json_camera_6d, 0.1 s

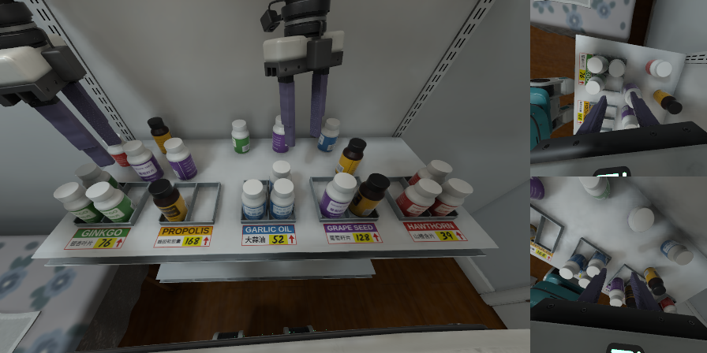R 80 -88 373, 11 80 59, 87 -36 33, 56. L -305 -54 342, 3 67 75, -33 -70 64, 55. Base. Head -3 48. Camera 350, 0 -67 -74
{"right": {"position": [0.080, -0.088, 0.373], "rotation": [-0.480, -0.474, 0.738, 0.870, -0.363, 0.333], "gripper": 0.056}, "left": {"position": [-0.305, -0.054, 0.342], "rotation": [-0.945, 0.260, -0.200, -0.327, -0.700, 0.635], "gripper": 0.055}, "base": [0.000, 0.000, 0.000], "head": [-0.056, 0.838]}

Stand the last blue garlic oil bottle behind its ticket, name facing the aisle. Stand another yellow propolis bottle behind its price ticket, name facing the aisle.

{"right": {"position": [0.122, -0.123, 0.404], "rotation": [-0.528, -0.565, 0.634, 0.848, -0.393, 0.356], "gripper": 0.056}, "left": {"position": [-0.301, -0.100, 0.384], "rotation": [-0.810, 0.520, -0.272, -0.575, -0.610, 0.546], "gripper": 0.055}, "base": [0.000, 0.000, 0.000], "head": [-0.058, 0.837]}
